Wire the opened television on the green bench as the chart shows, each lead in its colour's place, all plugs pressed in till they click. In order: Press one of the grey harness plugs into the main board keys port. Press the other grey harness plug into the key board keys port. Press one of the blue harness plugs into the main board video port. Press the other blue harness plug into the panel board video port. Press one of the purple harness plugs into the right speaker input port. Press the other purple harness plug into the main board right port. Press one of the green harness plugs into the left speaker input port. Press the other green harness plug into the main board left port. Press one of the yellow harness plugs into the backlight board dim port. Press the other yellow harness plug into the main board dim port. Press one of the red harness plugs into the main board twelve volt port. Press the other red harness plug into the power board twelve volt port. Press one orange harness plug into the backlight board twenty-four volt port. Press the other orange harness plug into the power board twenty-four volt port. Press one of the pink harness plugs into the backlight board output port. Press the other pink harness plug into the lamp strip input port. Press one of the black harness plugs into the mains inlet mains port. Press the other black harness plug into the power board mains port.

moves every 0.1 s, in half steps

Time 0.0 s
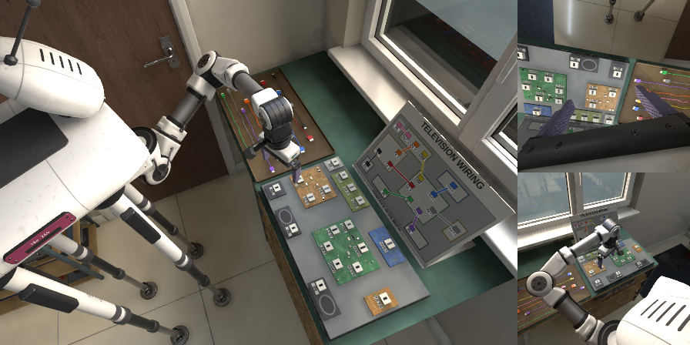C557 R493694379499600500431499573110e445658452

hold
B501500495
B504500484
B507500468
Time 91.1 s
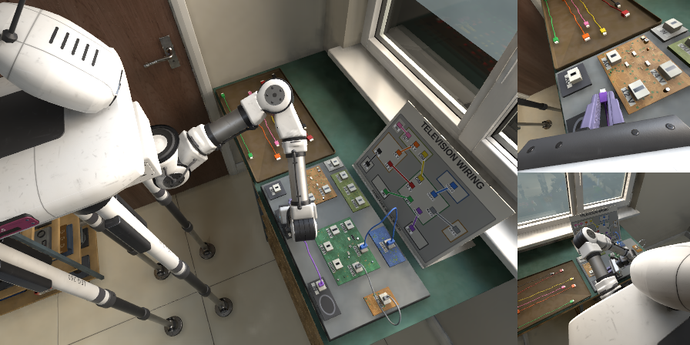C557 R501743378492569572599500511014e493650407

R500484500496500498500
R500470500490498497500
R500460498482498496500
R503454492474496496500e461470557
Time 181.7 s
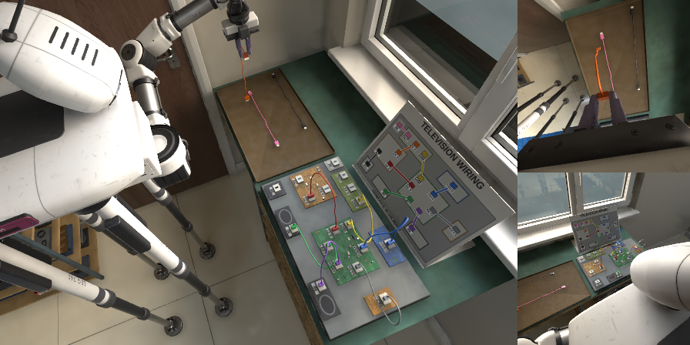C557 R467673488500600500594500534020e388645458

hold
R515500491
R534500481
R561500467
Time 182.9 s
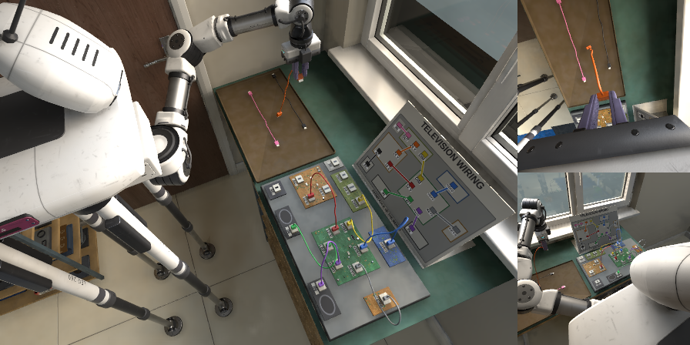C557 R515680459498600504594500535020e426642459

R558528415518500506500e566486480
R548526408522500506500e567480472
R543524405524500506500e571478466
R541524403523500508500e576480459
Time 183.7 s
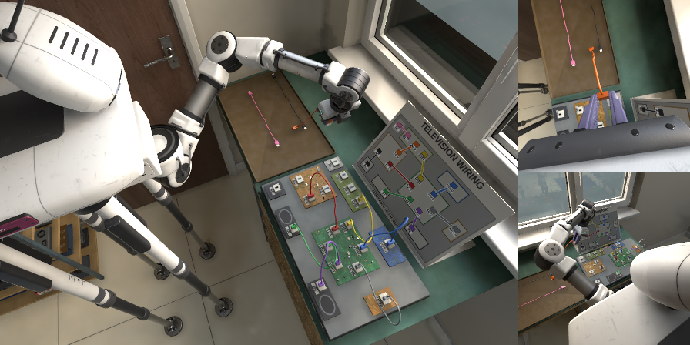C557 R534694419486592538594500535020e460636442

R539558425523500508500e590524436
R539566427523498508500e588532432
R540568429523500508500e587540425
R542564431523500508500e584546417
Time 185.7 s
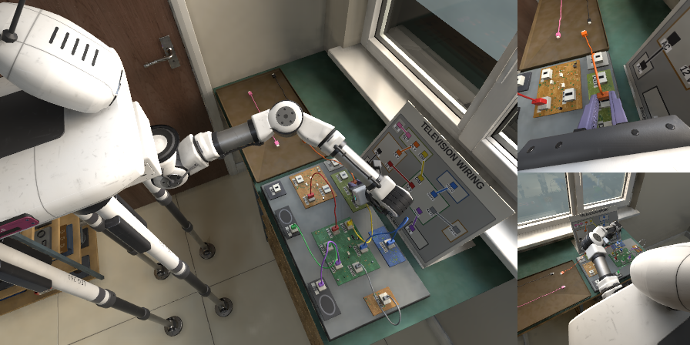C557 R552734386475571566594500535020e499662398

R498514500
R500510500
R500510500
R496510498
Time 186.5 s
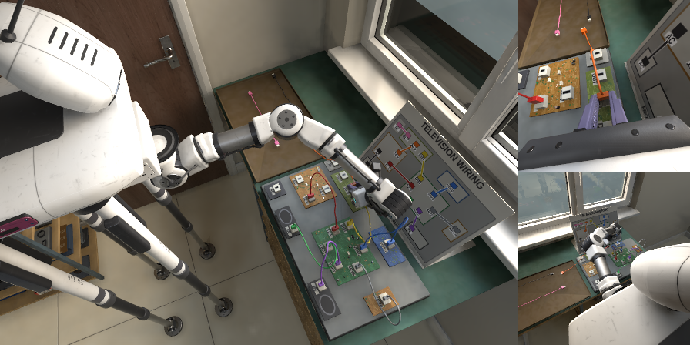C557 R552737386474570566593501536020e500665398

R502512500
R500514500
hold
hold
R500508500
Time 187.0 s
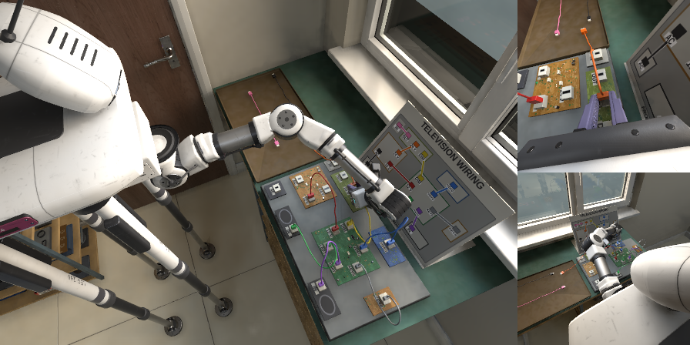C557 R552737386475570567593500536020e500665398

R502504500
R506504503
R508506503
R500510500e500496500
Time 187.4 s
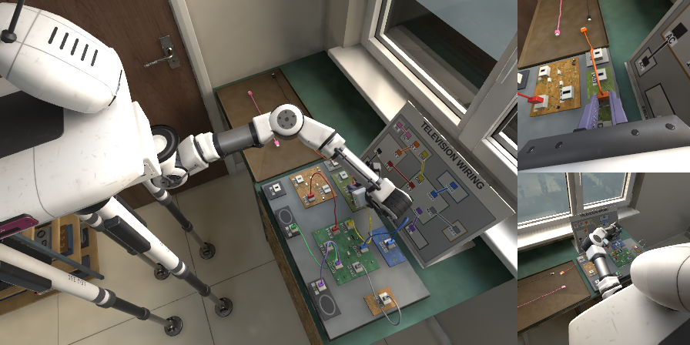C557 R552737386474570566593501536020e500665398

R492512497
R494514497
R500514500
hold
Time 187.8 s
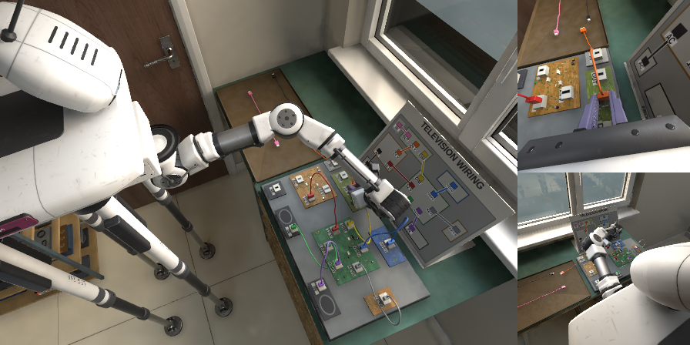C557 R552737386475570567594499535020e500664398

R502512500
hold
hold
R500514500
R500516500
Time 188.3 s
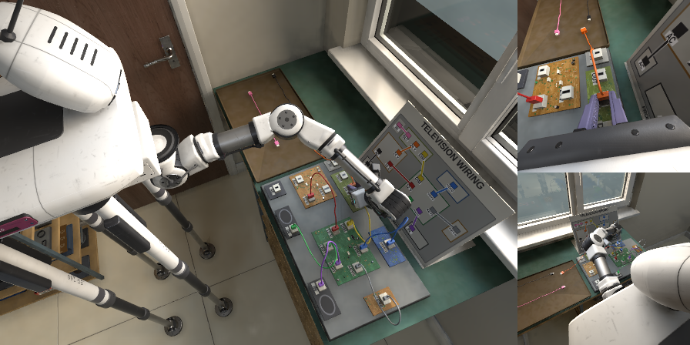C557 R552737386475570567593500536020e500664398

R500520500
R500518500
hold
hold
R500508500
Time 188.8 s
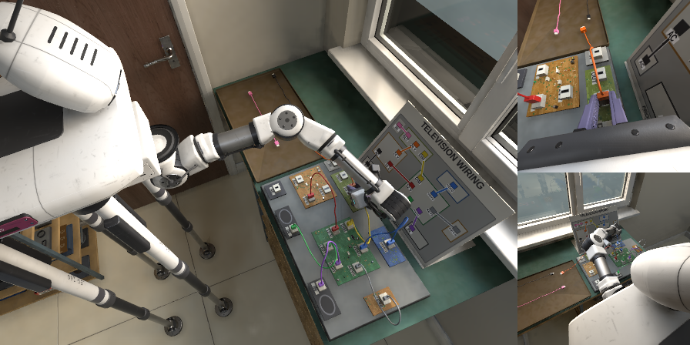C557 R552738386475570567594500535020e500665398

R500502500496500500513
hold
hold
hold
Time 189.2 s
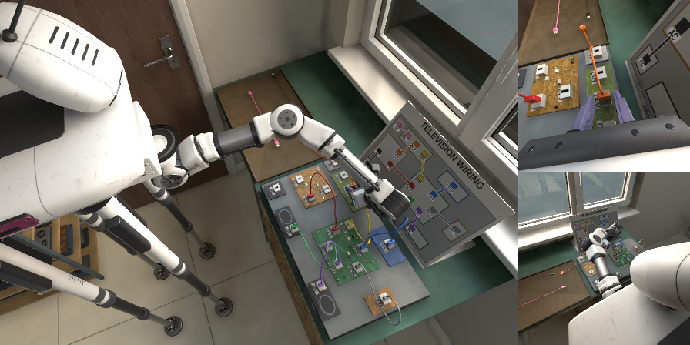C557 R552738386475571566594501535033e500665398

hold
hold
R499500506
R497500510
R497500512
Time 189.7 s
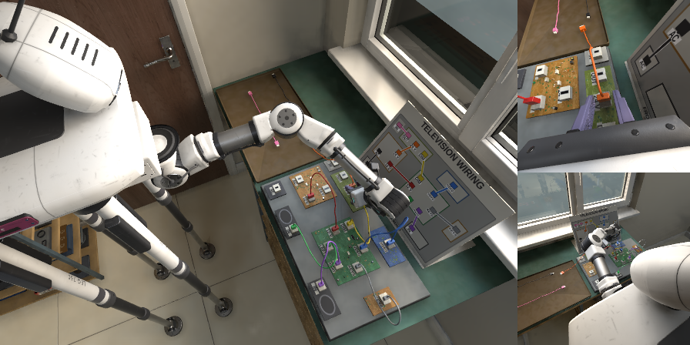C557 R552738387475571566593500536033e499665400

R497500510
R497500506
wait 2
R500500500500500500467
hold
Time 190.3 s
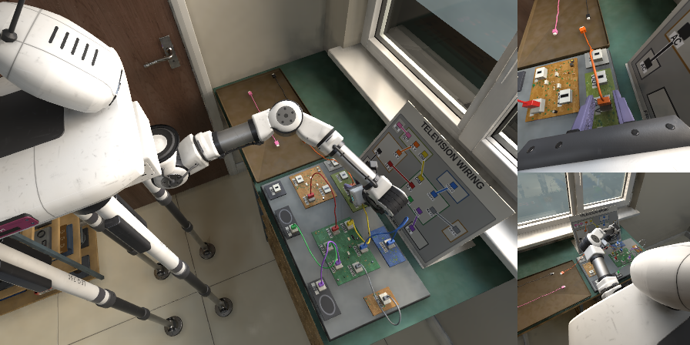C557 R551738388475571566594500535033e499664401

hold
hold
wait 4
R500502500
R500506500
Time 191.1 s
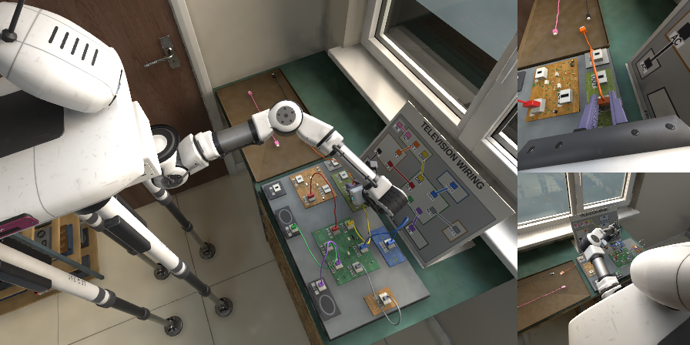C557 R551738388475571566593500535020e499664401

R500510500504500502500
R500514500508500503500
R500518500496500498500
R500522502484500495500e492490523
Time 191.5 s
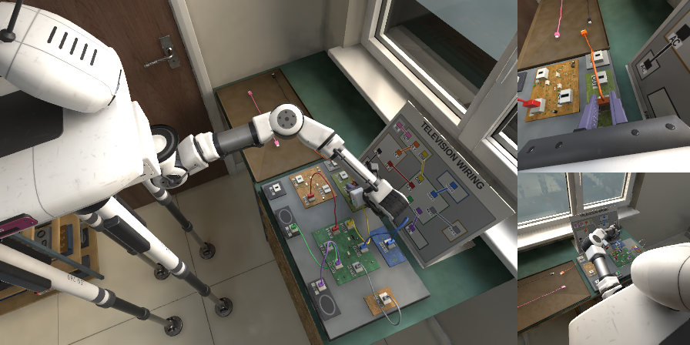C557 R551738388475569567593500536020e500665400

R500524502488500497500e497498514
R500524500500500502500
R500524500504500502500
hold
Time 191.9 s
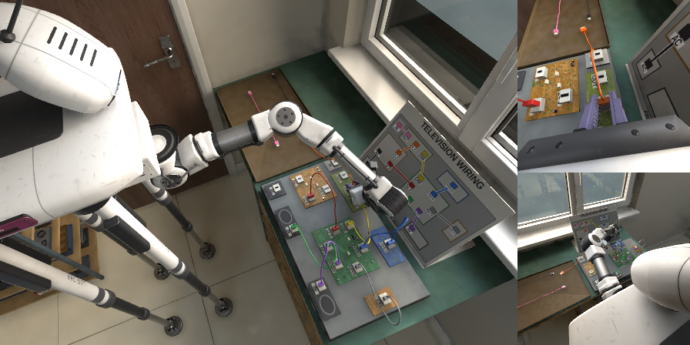C557 R551738388474570567593500536020e499664400

R500524500496502500500
hold
R500522500
R500514500
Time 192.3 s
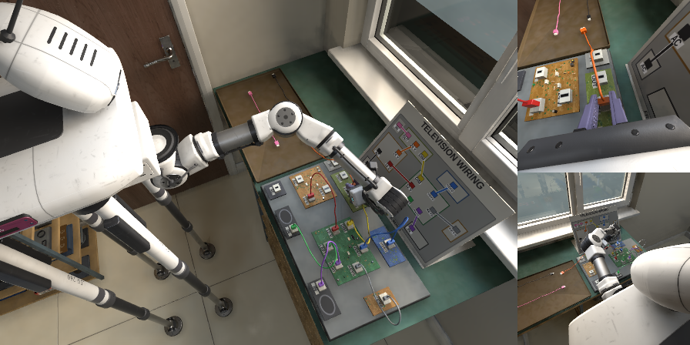C557 R551738388475570567593499536020e499664400

R500504500496500502513
R500502500
hold
hold
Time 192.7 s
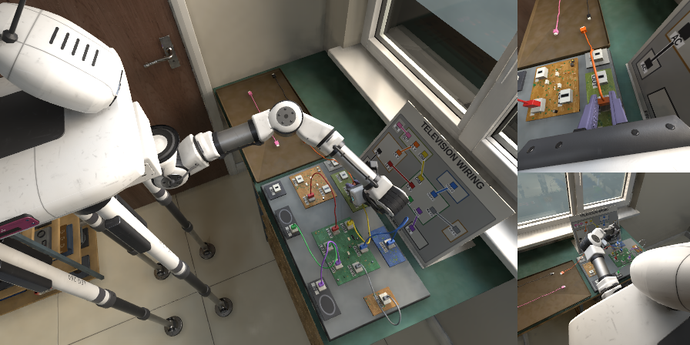C557 R551738388474571566593501536020e499664400

hold
hold
hold
hold
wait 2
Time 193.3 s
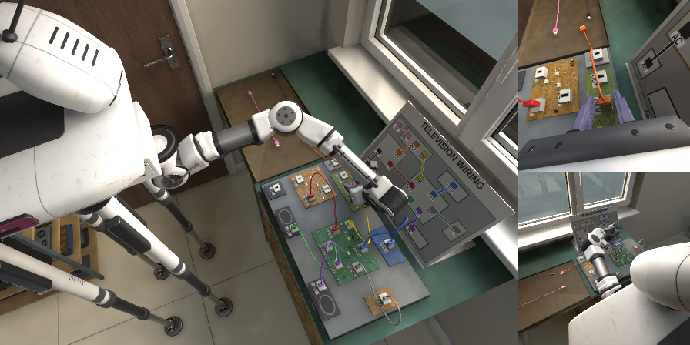C557 R551738388474571565593501536033e499664401

R500490498
R500476498
R498460500
R495448508
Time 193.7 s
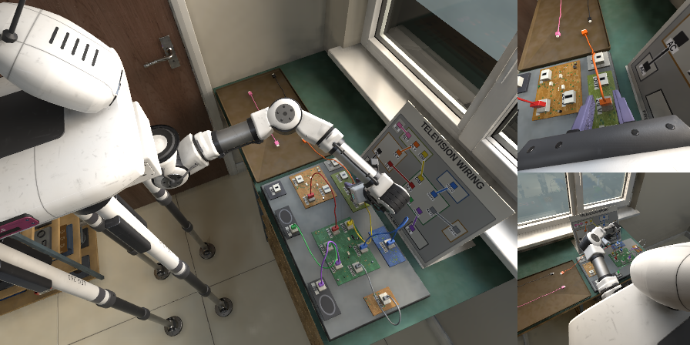C557 R551734388474571565593501536033e498661401

R486444525e482456526
R472450546502498500500e472450542
R460464567e462454561
R451478580500498500500e455460572
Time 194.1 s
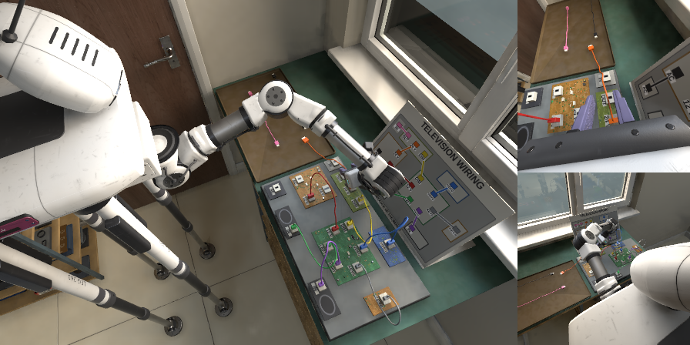C557 R545723397474571566593500536033e493652410

R448488590500496500500e451464574
R446494592e448468570
R446500590e446472565
R448508586500496500500e449482560
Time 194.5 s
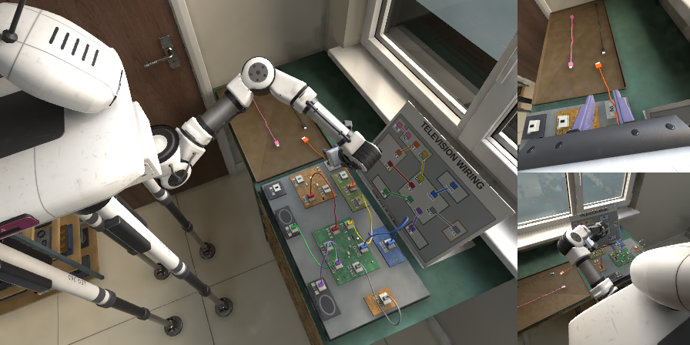C557 R534722417473571565593500538033e481644426

R453524580e455492552
R455540574
R462552563502498500500
R469556551
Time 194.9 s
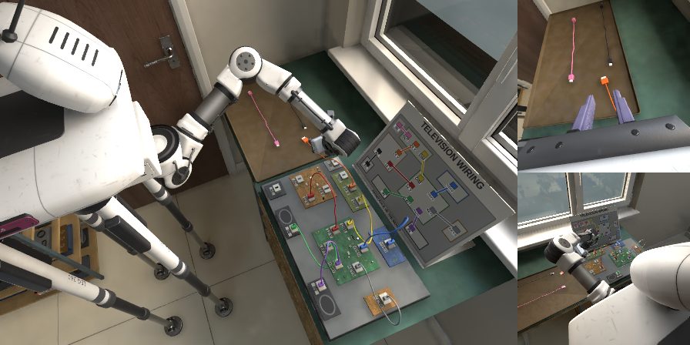C557 R524729433472571565592499540033e473645436

R479546536500498500500
R486532525
R493516511
hold
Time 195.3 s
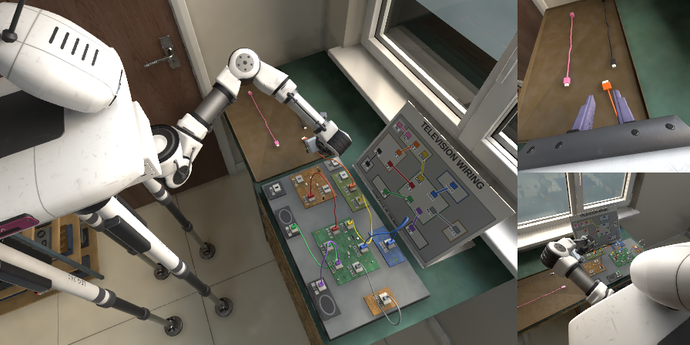C557 R520737438471571565591500541033e471649440

hold
R497508510500496502500e502500498
R494518524502492502500
R491532535502488502500
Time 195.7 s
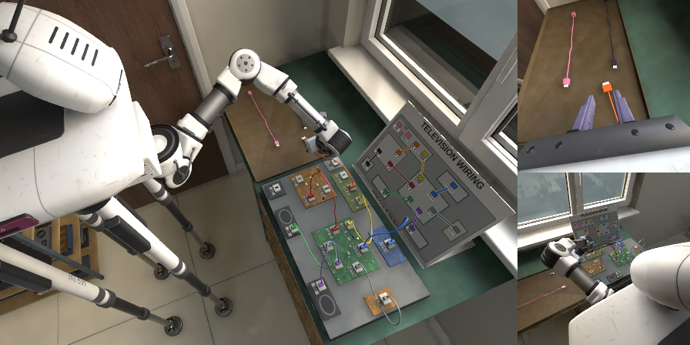C557 R520739441469570564590500543033e471649440

R488540543504484500500
R491540537502488500500
R494534524502492500500
R497524512
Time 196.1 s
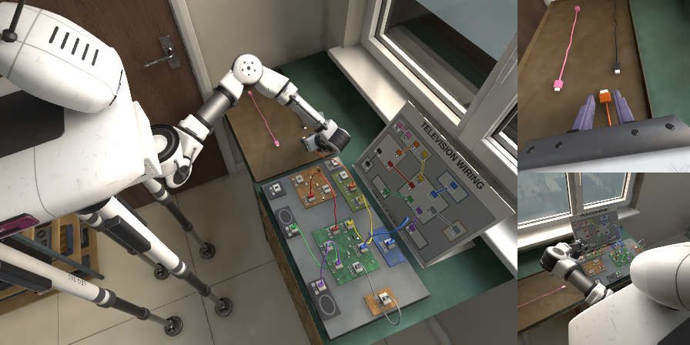C557 R518747448463569562586500552033e471656443

R500516502
R500508500
hold
hold
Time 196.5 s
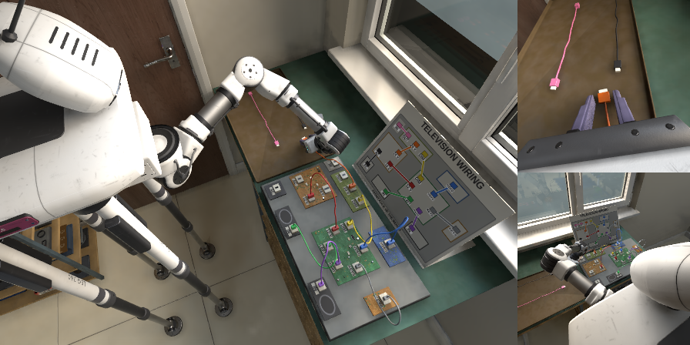C557 R518749449463569562586500552033e472658443

hold
R500500500498502500500
R500502500498502502467
hold
R502502500500502500500
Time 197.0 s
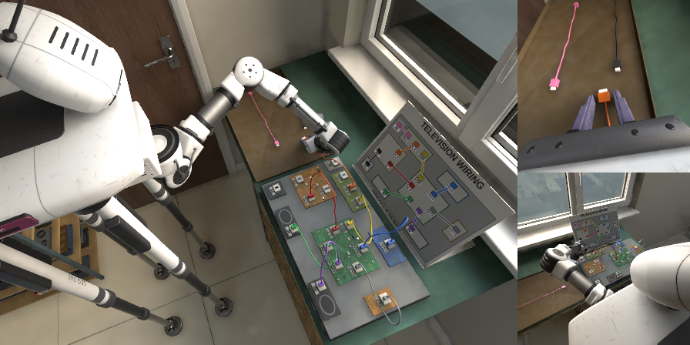C557 R518749449463569562586501551033e472658443

hold
hold
hold
hold
hold
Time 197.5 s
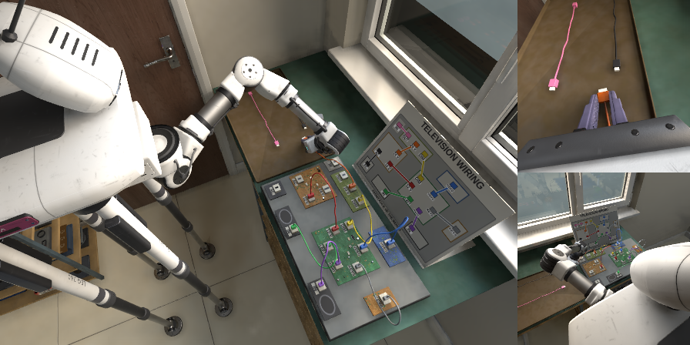C557 R518749449463569562586500550020e472658443

R500492500e498488498
R500482500496500498500e492482501
R500468500490500495500
R498458498483500492500e458478526
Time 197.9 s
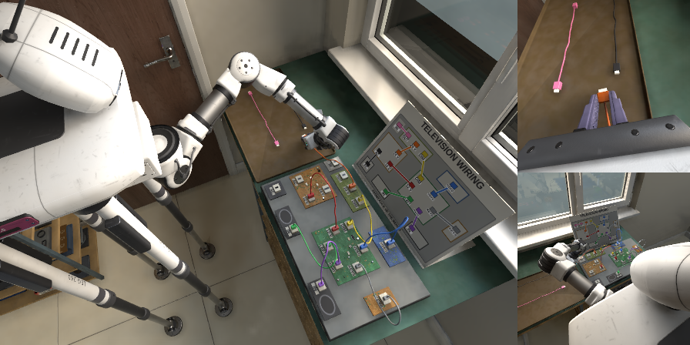C557 R518744448465573559587501550020e469654444

R501450492475502490500e444484537
R501450484469502487500
R504452474467502485500
R507456464467502485500
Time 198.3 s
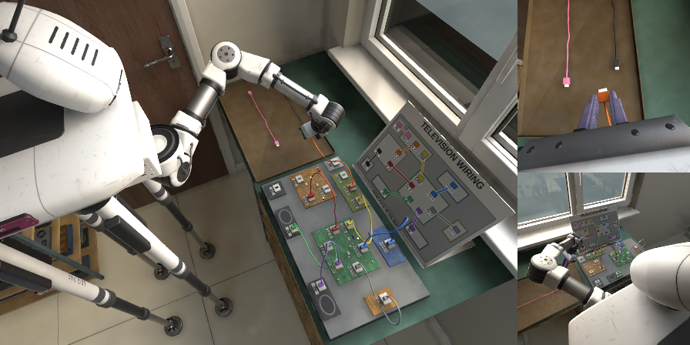C557 R519734444475587541588503548020e457650451

R510458461467502485500e451510530
R510460459467504485500e453524532
R508464457467502485500e458518526
R508466453465502485500e466512519
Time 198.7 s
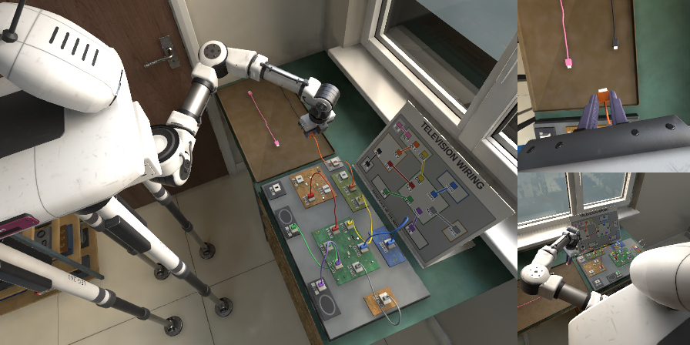C557 R521725435486597519589504546020e447652457

R510474451465502485500
R511484449467504483500
R511492445467504483500
R513498441465502485500e480538516
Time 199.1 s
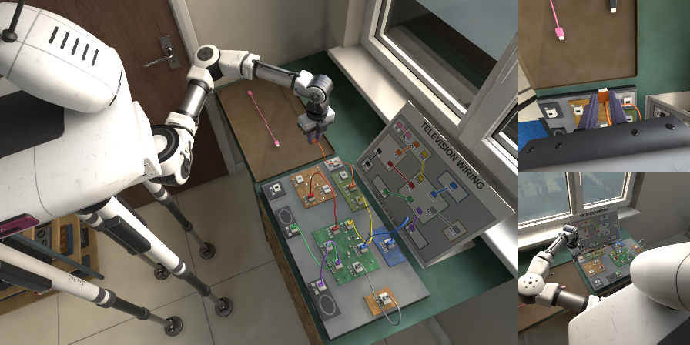C557 R523722423499600494591504542020e441658461

R513500441465502485500e483540515
R511500441467504485500
R511500441467504485500
R513502441465502485500
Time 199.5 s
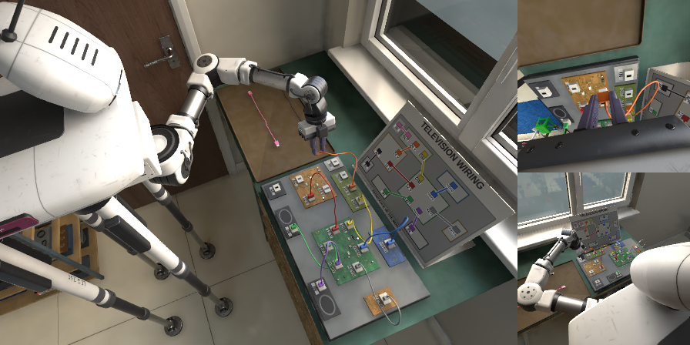C557 R526722410509595470592504539020e438668464

R513504441465502485500e485556509
R511504441467502483500
R511504441467502483500
R511508441467504485500
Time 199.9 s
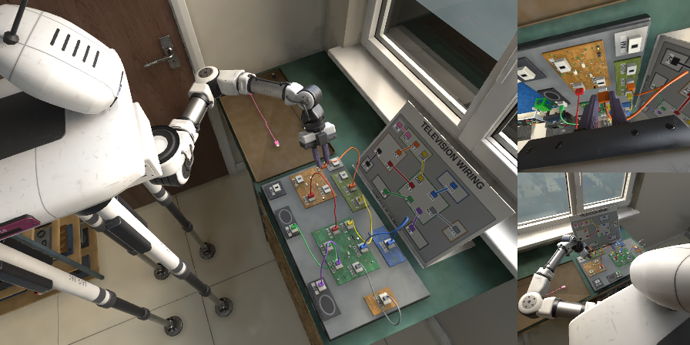C557 R528722397519583447593502537020e435681465

R513510447469504485500
R510510453471502487500e493564493
R507506466479500490500
R504504478487500493500
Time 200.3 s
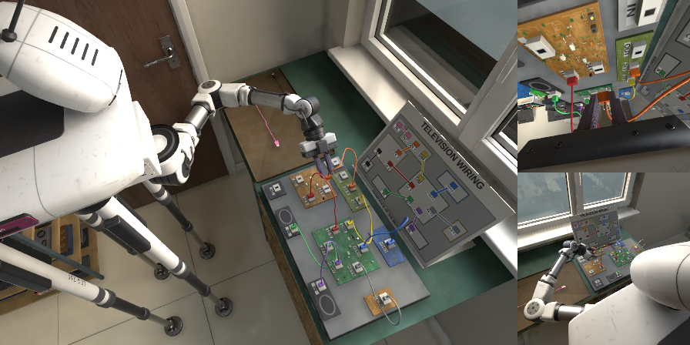C557 R530724388525570433593501535020e434694464

R501504488
R500502496
hold
hold
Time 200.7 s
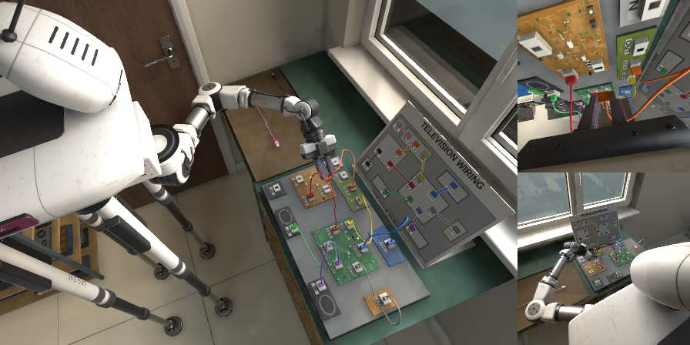C557 R531724387525568432594500535020e434697463

hold
hold
R500502500
R500516500
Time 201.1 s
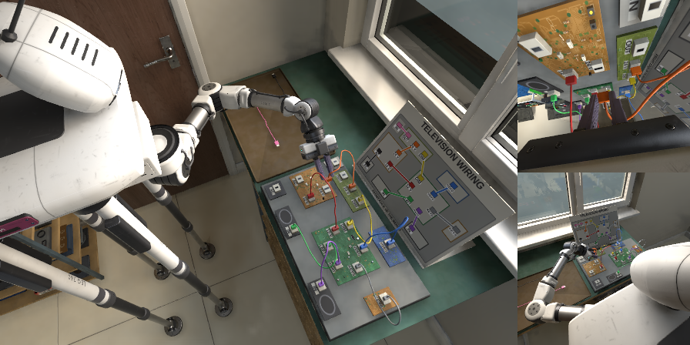C557 R531725387525569432594500535020e434697463

R500532500502502502500
R500542500
R498544500504502502500e500510498
R498534500e500502500
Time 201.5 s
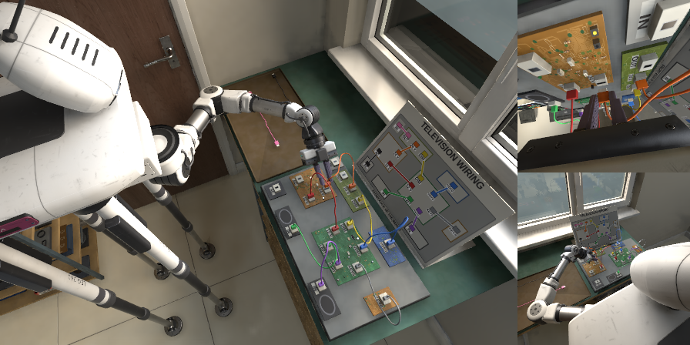C557 R530734387523570433594501534020e434700463

R500520500
R500512500
R500510500
R496510500
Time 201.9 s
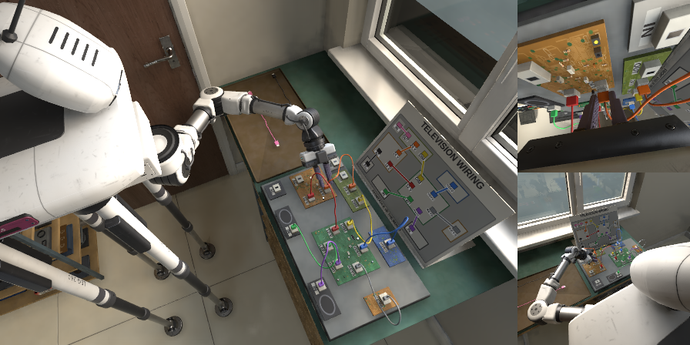C557 R530736387524570433594501534020e434701462

R494510497
R502510500
R508512503
R506514503
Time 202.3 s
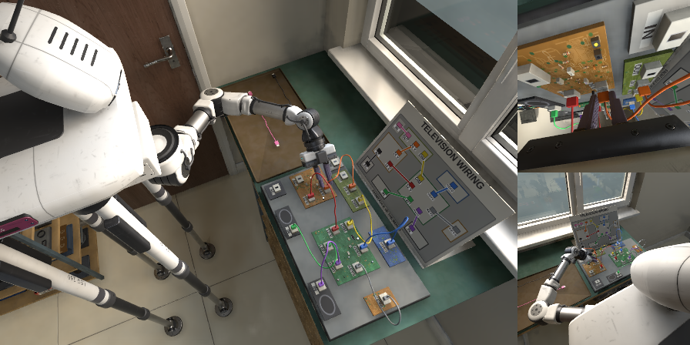C557 R530737387523570432594502533020e434702462

R502514500
R500514500
hold
hold
R500514500
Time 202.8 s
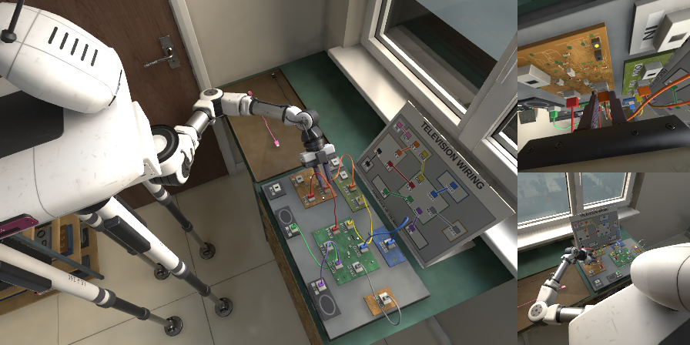C557 R530737387524569432594501534020e433702462

R500518502
R500520502
R502516502
R502516502
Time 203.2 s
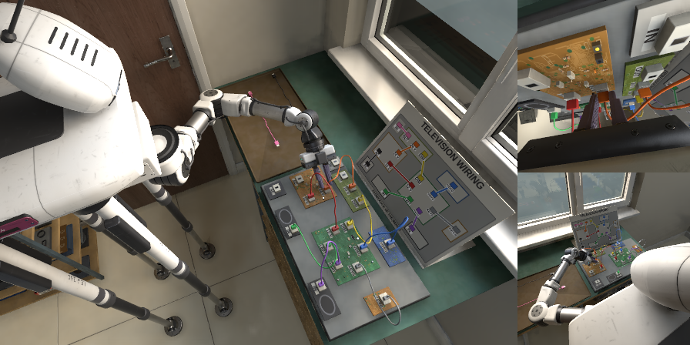C557 R530738387524569432594501534020e433703462

hold
hold
R500510502
R500504502504498502513
R500502502
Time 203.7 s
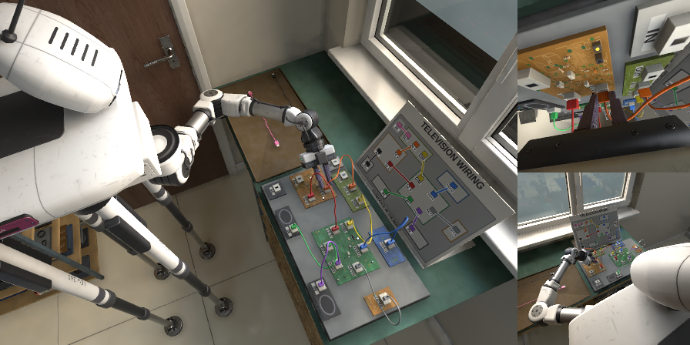C557 R530738387524569432594501534020e433703462

hold
hold
hold
hold
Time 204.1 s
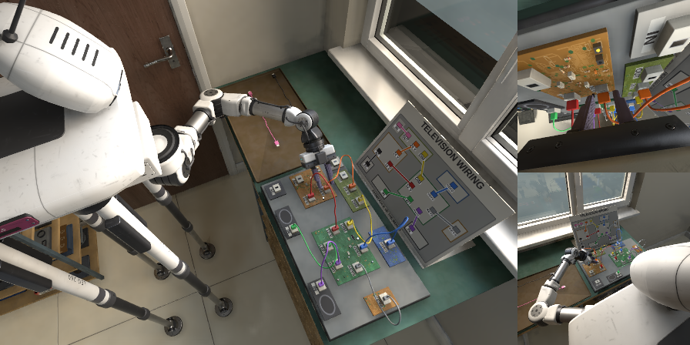C557 R530738388524570433594501535033e433703462

hold
hold
R497492506
R495482514
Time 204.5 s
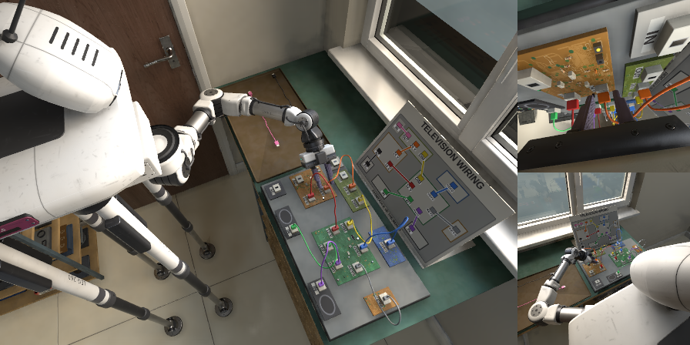C557 R530737388524570433594501535033e433702462

R492468525e485480509
R487456537e481474510
R480448548e471474511
R475444558500500500493e465476511
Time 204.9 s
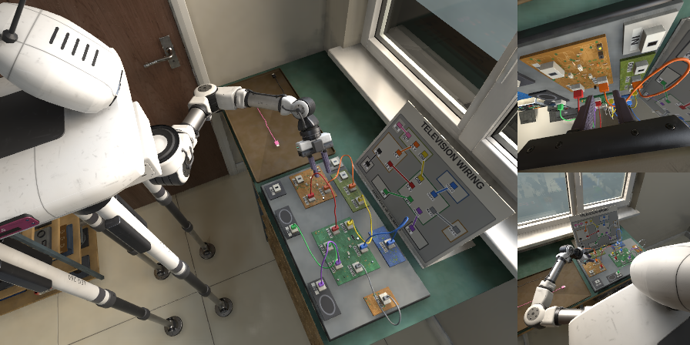C557 R527728396524570433594501535033e428698464

R464454567e453482510
R453468572e441488509
R445484579e431494506
R438496583502500500500
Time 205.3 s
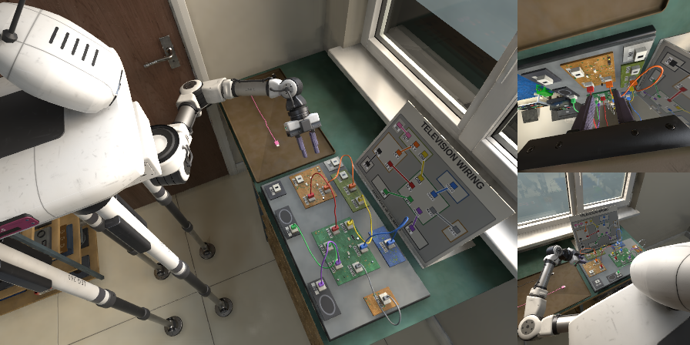C557 R517721411524570433594501535033e416695466

R436502583
R436502583e438506495
R438504583502500502500e438496495
R438510583e444498493
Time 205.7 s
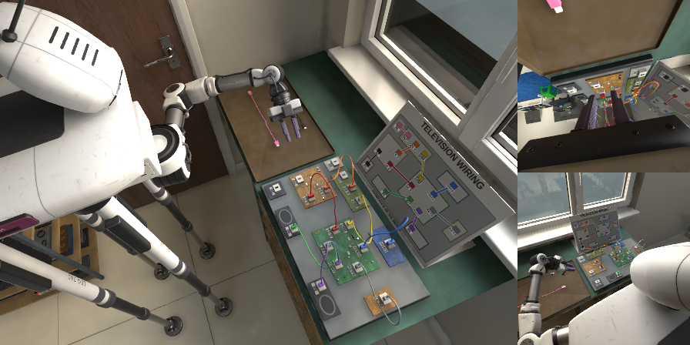C557 R504721429525571434594500535026e401696465

R441524577e449508489
R445536571502502500500
R452548562
R462554549502500500500
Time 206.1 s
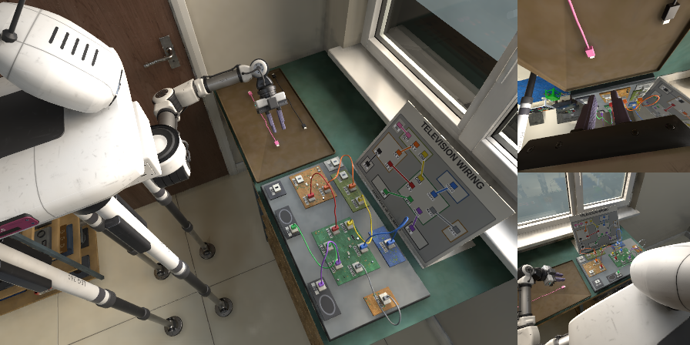C557 R492728445524572435594500535026e391699462

R473544536e481510492
R484530523e488504495
R491514511
R498506504
